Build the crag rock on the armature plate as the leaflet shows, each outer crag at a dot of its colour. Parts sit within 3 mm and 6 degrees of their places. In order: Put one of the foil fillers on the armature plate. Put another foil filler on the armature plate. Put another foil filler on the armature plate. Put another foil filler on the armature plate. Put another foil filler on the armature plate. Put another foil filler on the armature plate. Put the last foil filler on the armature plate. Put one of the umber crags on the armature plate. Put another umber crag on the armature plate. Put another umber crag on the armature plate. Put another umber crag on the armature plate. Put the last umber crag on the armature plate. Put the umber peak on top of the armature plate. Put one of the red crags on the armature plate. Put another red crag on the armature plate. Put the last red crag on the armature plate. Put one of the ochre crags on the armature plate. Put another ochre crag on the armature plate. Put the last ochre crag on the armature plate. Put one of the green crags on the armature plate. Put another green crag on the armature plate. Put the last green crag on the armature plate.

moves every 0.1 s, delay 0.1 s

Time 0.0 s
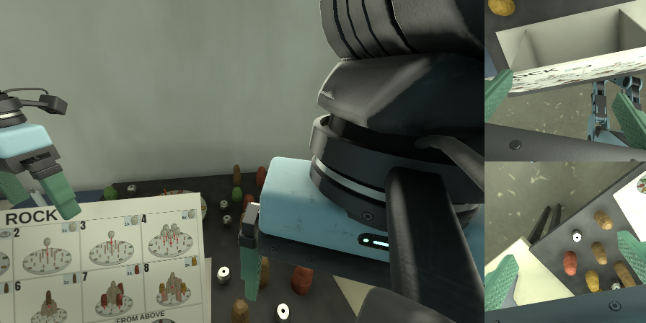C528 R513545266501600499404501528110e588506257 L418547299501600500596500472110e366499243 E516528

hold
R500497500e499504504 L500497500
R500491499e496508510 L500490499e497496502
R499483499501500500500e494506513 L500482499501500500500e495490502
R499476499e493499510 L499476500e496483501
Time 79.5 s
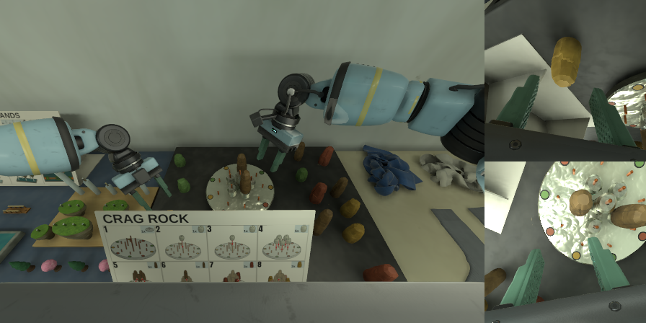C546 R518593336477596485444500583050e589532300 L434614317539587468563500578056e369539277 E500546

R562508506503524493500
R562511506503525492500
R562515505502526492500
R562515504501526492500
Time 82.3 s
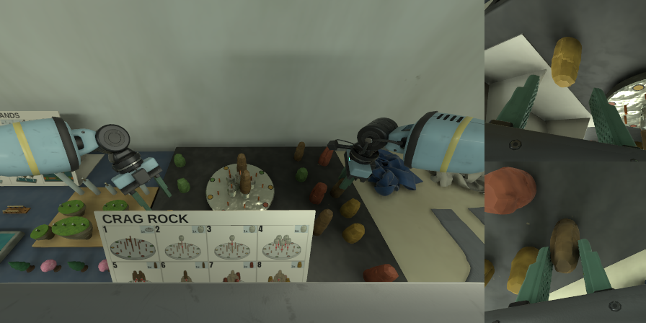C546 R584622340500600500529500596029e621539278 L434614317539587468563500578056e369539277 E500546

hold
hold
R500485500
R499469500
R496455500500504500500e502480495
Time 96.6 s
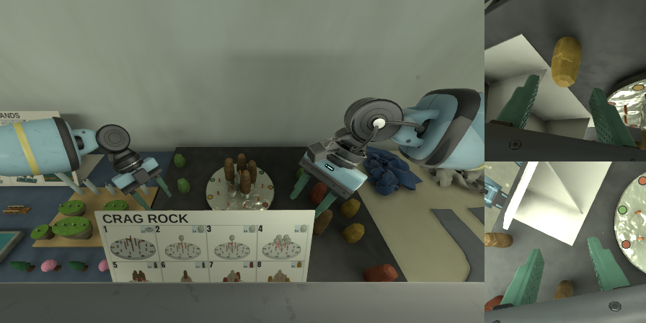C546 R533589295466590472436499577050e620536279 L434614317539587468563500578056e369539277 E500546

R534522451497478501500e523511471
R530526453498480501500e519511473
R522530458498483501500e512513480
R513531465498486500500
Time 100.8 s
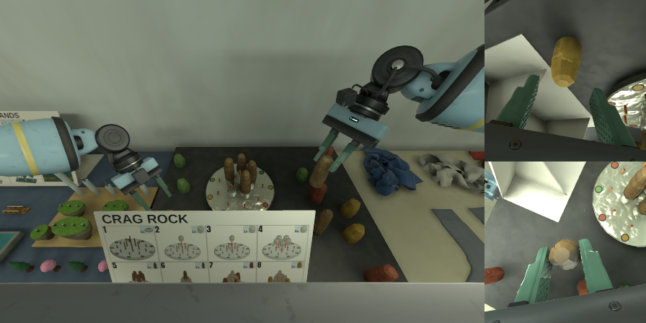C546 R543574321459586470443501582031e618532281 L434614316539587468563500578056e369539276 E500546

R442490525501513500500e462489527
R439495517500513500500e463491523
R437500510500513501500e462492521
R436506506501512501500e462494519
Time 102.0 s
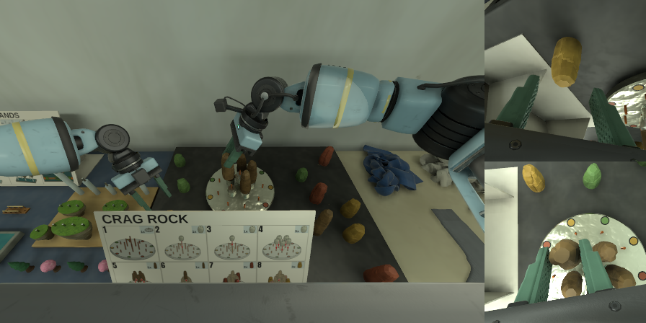C546 R484593334451587491482500598031e579536303 L434614316539587468563500578056e369539276 E500546

R500514500
R500505499
hold
hold
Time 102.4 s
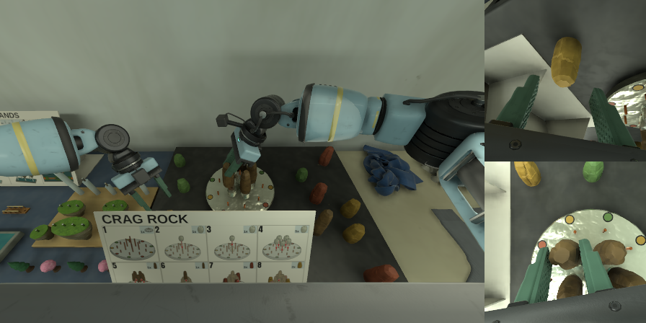C546 R484598334451587491482500598031e579538303 L434614316539587468563500578056e369539276 E500546

R503501504
R505503507
R504504506
R503503504
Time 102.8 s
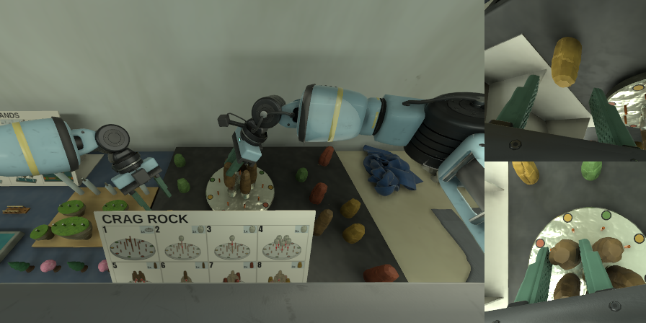C546 R485599336451587491482500598031e579538303 L434614316539587468563500578056e369539276 E500546

R501503502
R500504501
R500507500
R500508500
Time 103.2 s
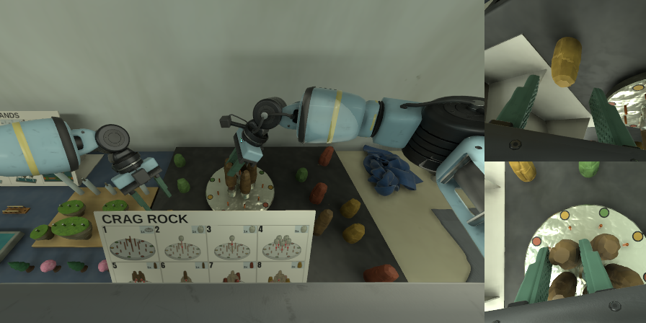C546 R486601337451587491482500598031e579540303 L434614316539587468563500578056e369539276 E500546

R500506500
hold
R500500500
hold
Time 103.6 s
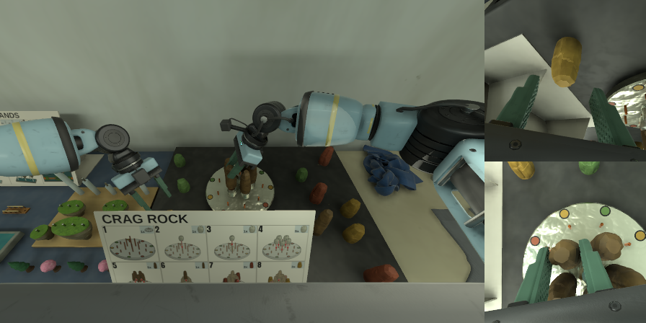C546 R486603336451587491482500598031e579541304 L434614316539587468563500578056e369539276 E500546

R500500500
R500504500
R500509500e498501500
R500508500
R500504500500500500510
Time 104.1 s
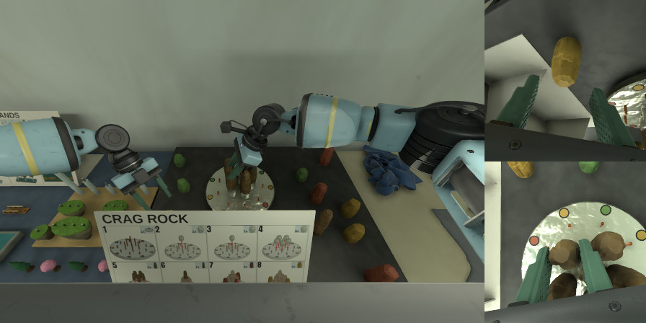C546 R486605337451587491482500598031e578542304 L434614316539587468563500578056e369539277 E500546

R500503500500500500505
hold
hold
R500497500
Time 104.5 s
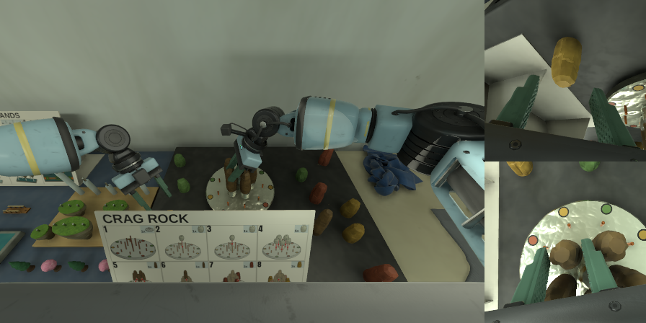C546 R486607337451587491482500598036e578542304 L434614317539587468563500578056e369539277 E500546

R500487500
R502476499
R511478495500499498500
R523485489500497496514
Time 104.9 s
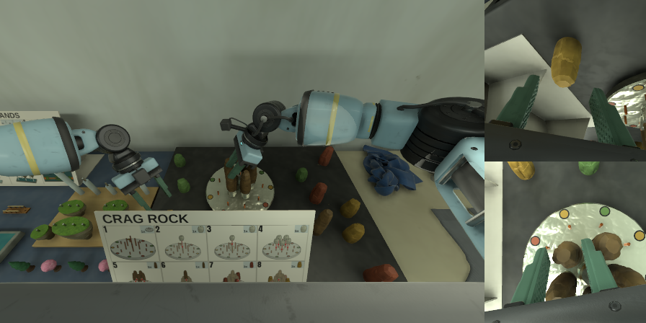C546 R486601337451587491482500598036e579539303 L434614317539587468563500578056e369539277 E500546

R539492482501494493500
R552495476503491490500
R558498473503489488500e538482482
R560499473504488487500e536482480
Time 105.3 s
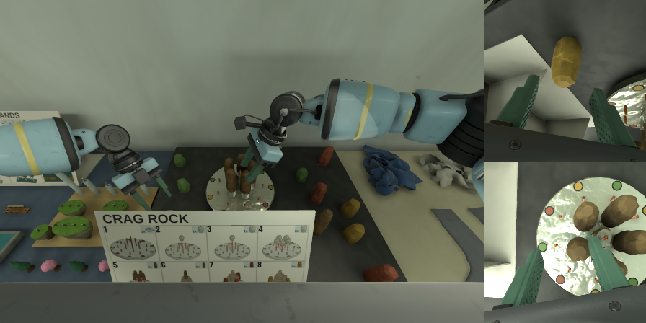C546 R505596328462592490472499596050e595531297 L434614317539587468563500578056e369539277 E500546

R560501473505488486500e535485478
R560501474505488486500e535488475
R561504474505488486500e534491473
R559505475506488487500e533494471
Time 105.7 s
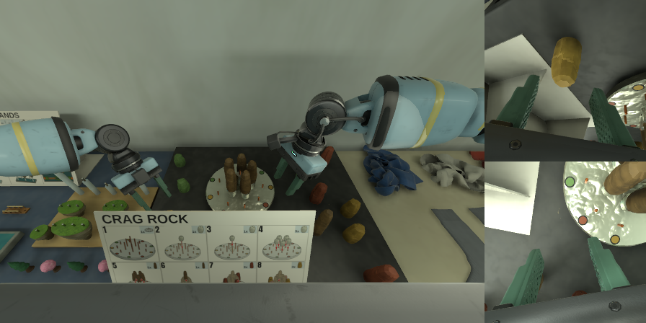C546 R528596318480598491458499591050e606527289 L434614316539587468563500578056e369539276 E500546

R554508477506490489500e533501470
R547510480505492491500e528503472
R534513485503494494500
R520513491501496496500
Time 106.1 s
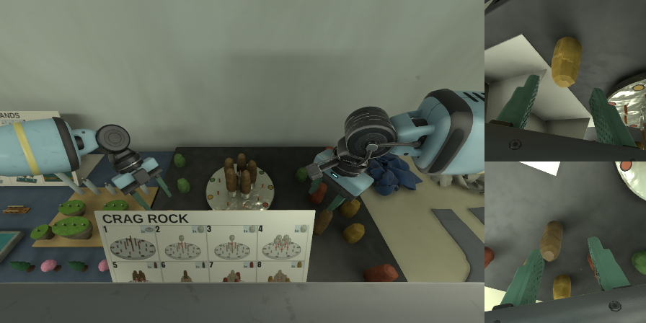C546 R551599308497600499445499583050e620526277 L434614317539587468563500578056e369539277 E500546

R510510496
hold
hold
hold
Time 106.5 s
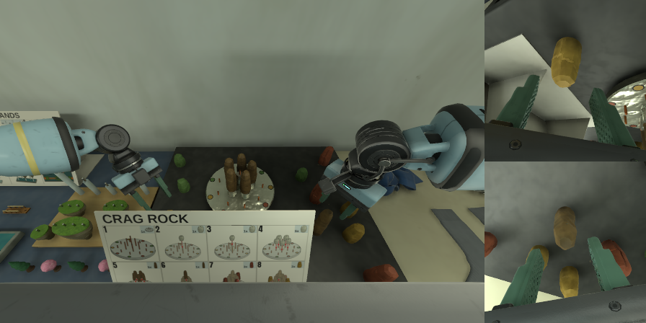C546 R556603305500600499442500581050e624528273 L434614317539587468563500578056e369539277 E500546

R499509500501500500492
R499519499
R499524499
R500522500
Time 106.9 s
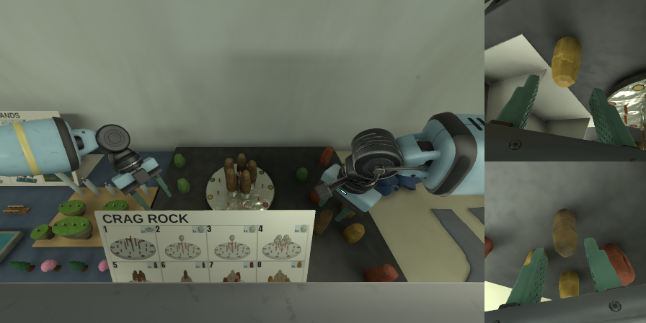C546 R556610305500600500441500581042e623531275 L434614317539587468563500578056e369539277 E500546

R500517500
R500512500
R500507500
R500503500
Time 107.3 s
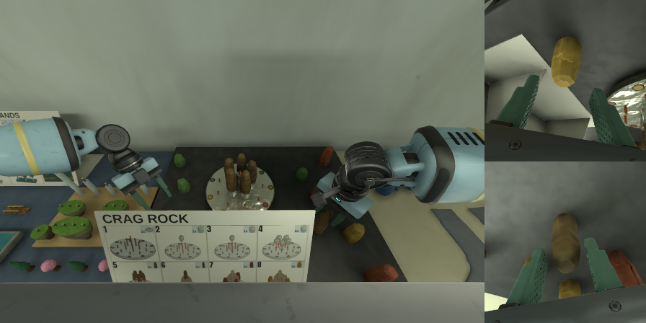C546 R556615305500600500442500581042e623534276 L434614317539587468563500578056e369539277 E500546

R500501500
R500501500500500500460
R500501500500500500460
R500500500500500500466
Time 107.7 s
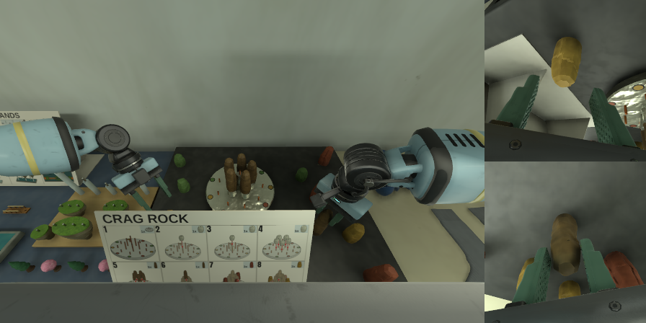C546 R556616305500600500442500581030e622534276 L434614317539587468563500578056e369539277 E500546

hold
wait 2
R500485499
R499469500e501484495
R495463503500499500500e498480498
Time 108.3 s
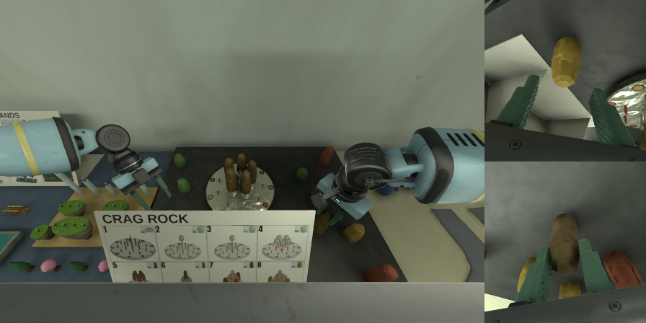C546 R556614305500600500442500581030e623533275 L434614316539587468563500578056e369539277 E500546

R489465506e493482504
R477464514500497500500e481481515
R465462522500495500500e470478524
R457464526500495500500e463479528
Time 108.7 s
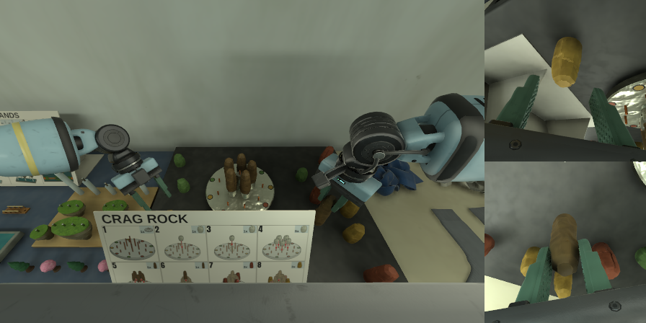C546 R551598308500600500440500580030e619525277 L434614316539587468563500578056e369539276 E500546

R455467527500495500500e459483528
R454469528500494500500e456484526
R453471528500493500500e455486523
R452473529501493500500e451488521
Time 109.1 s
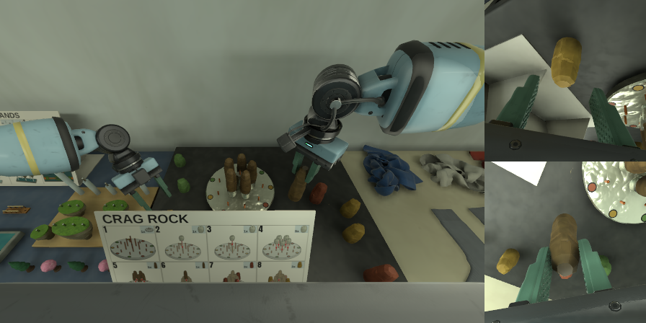C546 R532583320500600499433501574030e601517289 L434614317539587468563500578056e369539277 E500546

R451475529501494500500e449490518
R451479530501494500500
R451484530501494501500
R456493527500496501500
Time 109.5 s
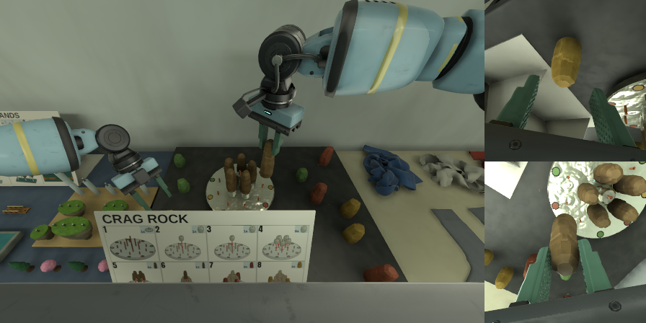C546 R511573333501600500426501567030e579513298 L434614316539587468563500578056e369539277 E500546

R464502523500497500500
R476511516501498500500
R488516509501498500500
R497511504
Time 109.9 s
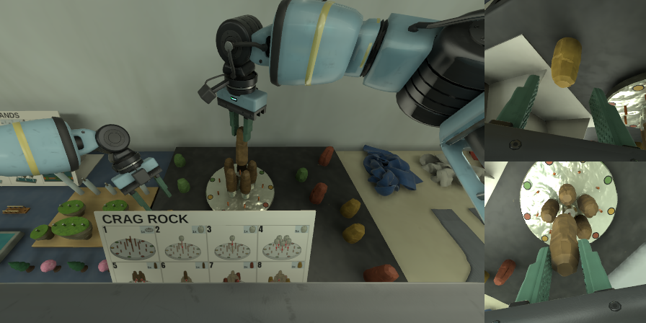C546 R495573342500600499423501563030e560516302 L434614316539587468563500578056e370539276 E500546

R500504501
hold
hold
R501507501
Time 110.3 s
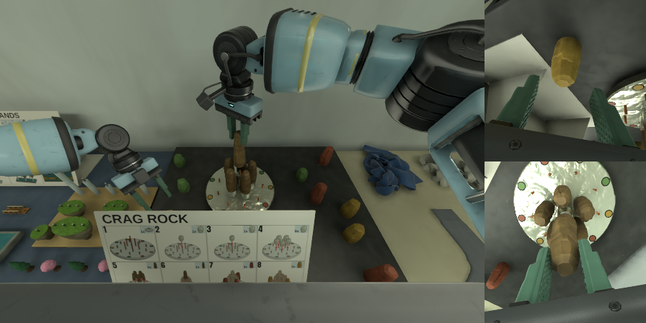C546 R494576343500600500422500563030e559518302 L434614316539587468563500578056e369539277 E500546

R501514502
R501517501
R500515500
R500511500
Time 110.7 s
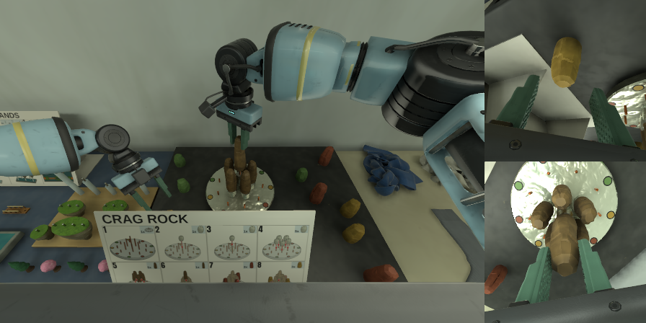C546 R494582344500600500422500563030e559522303 L434614316539587468563500578056e369539276 E500546

R501506500
R500506500
R500508500
R500506500
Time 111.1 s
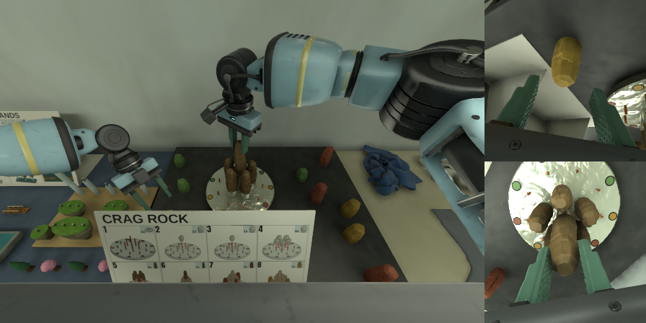C546 R494585344500600500422500563030e559523303 L434614316539587468563500578056e369539277 E500546

hold
hold
R500504500
R500508500
R500508500
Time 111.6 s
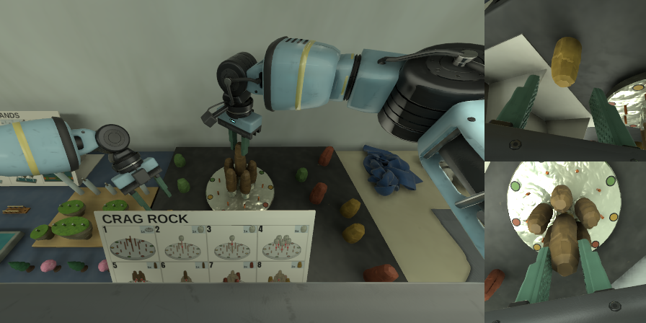C546 R494588344500600500422500563030e559525304 L434614317539587468563500578056e369539277 E500546

R500504500500500500510
R500502500500500500505
hold
hold
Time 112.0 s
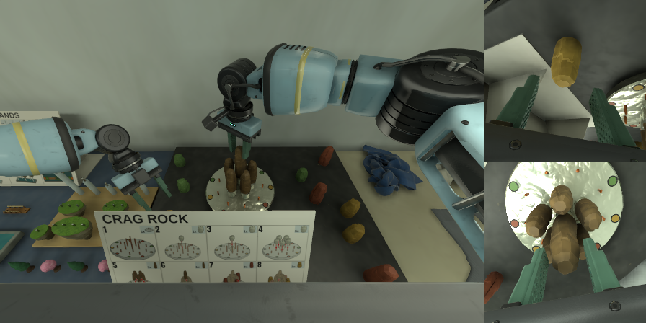C546 R494589344500600500422500563035e559525304 L434614316539587468563500578056e369539277 E500546

R500498500e499495499
R500486499
R501473499
R506471495
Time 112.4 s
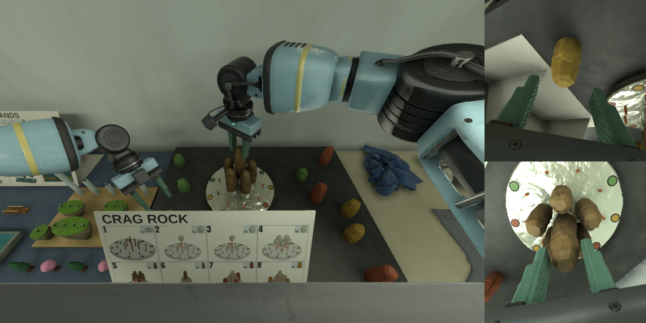C546 R494587344500600500422500563035e559523303 L434614316539587468563500578056e369539276 E500546

R515477490499500501519
R528484482498499502500
R541490475497499502500
R548497470496499502500
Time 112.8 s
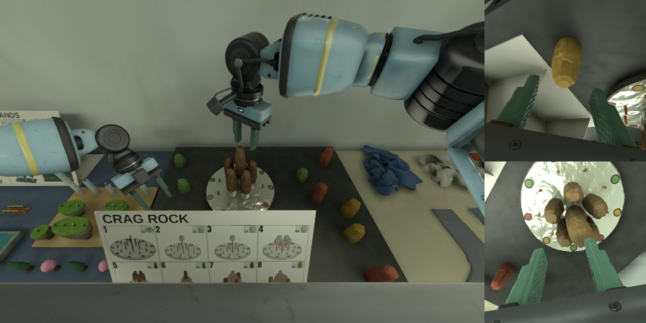C546 R503576338498600498421500562054e574517300 L434614316539587468563500578056e370539276 E500546

R551502468496498503500e559499482
R551506467496498503500e558502478
R550509466495498503500e556507475
R551512466495498503500
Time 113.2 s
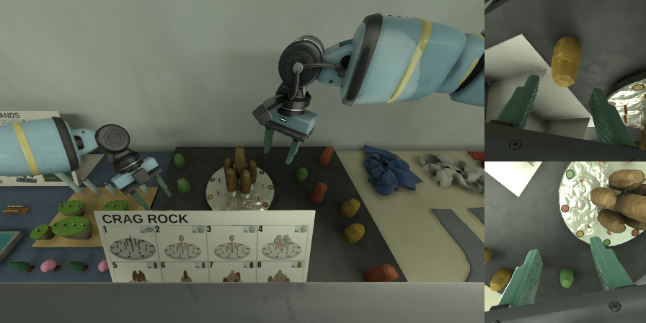C546 R524578324494600493420499560054e599518291 L434614317539587468563500578056e369539277 E500546

R551513466495498503500
R550514466494498503500
R550516466494498503500
R549518466495498502500e541517457
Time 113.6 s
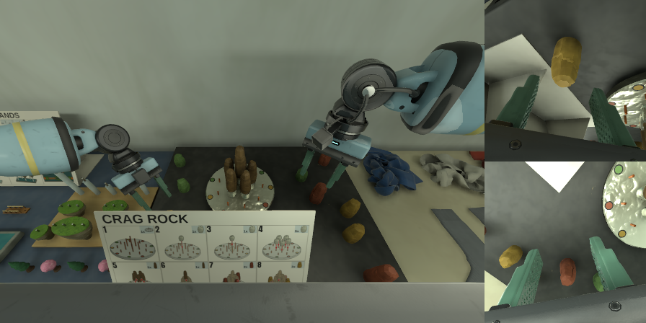C546 R543582311490599487418499558054e616524280 L434614316539587468563500578056e369539276 E500546

R548519466495498502500e537517454
R547520466495498503500e533520451
R547523466495498503500
R545524467496498502500
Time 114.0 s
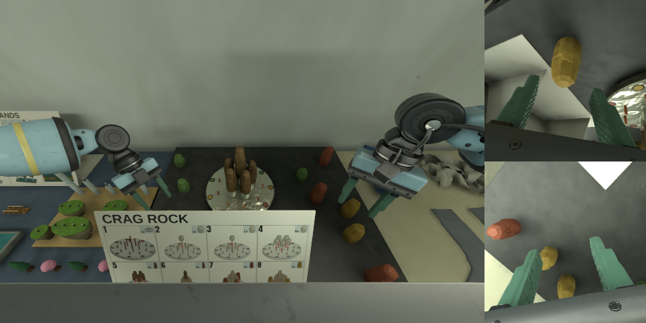C546 R567591294485596478417499555054e636535254 L434614316539587468563500578056e369539276 E500546

R543526467496498501500
R537528470496498501500
R530529473497499501500
R518526480498499501500
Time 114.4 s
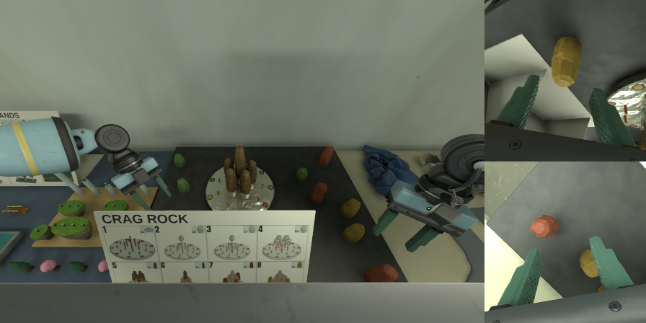C546 R582601282483595473415500553054e641542238 L434614316539587468563500578056e369539277 E500546

R508520487
R503512494499500500500
hold
hold
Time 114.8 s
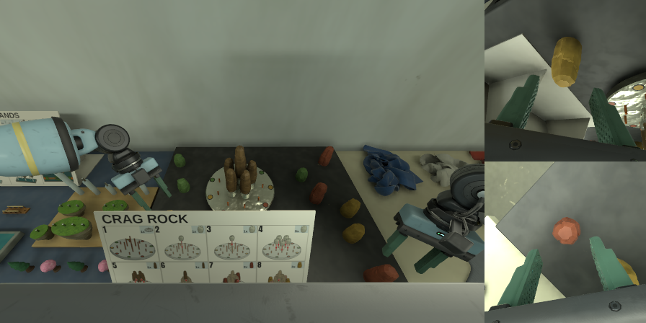C546 R588610275482594471415500552054e642545230 L434614316539587468563500578056e369539276 E500546

hold
R496509497500500500493
R493520494
R493525492
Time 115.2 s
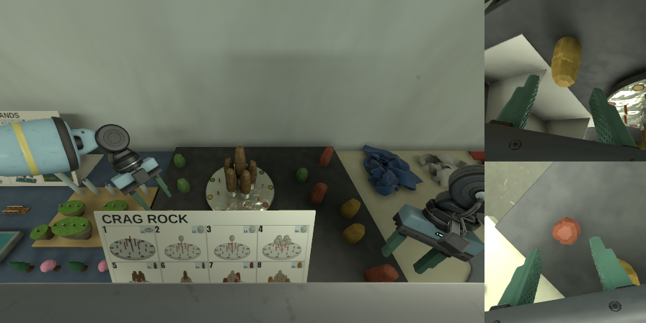C546 R587612275482594471415500553047e642545230 L434614316539587468563500578056e369539276 E500546

R495523493
R496518494
R497513496
R499507498
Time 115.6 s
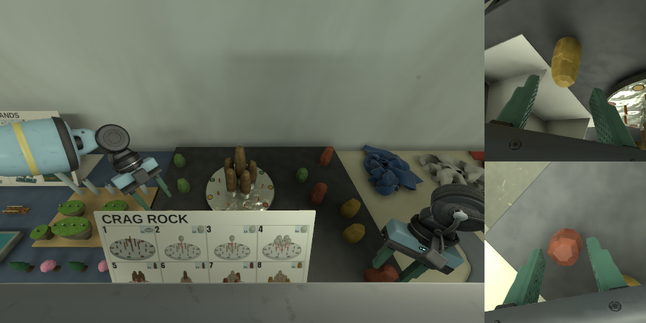C546 R585621272482594471415500553047e642546232 L434614316539587468563500578056e369539276 E500546

R500503499
R500501499
hold
hold
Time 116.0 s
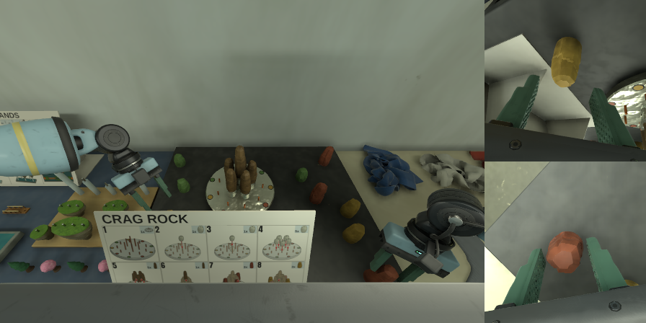C546 R584623271482594471415500553047e642546232 L434614316539587468563500578056e369539276 E500546

R500500500500500500460
R500500501500500500460
R500501500500500500460
R500501500500500500463
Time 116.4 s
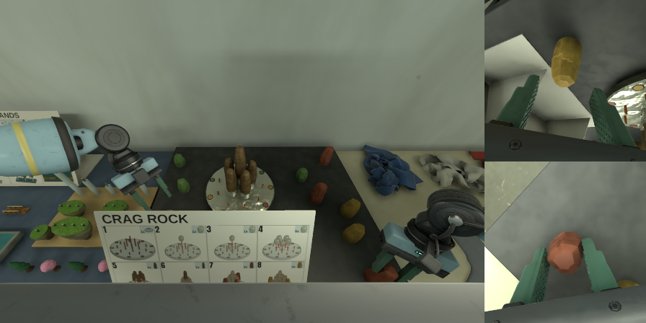C546 R584624271482594471415500553037e642546232 L434614316539587468563500578056e369539276 E500546

hold
hold
R499485501500502499500
R497468503500505500500
R490456512500512500500
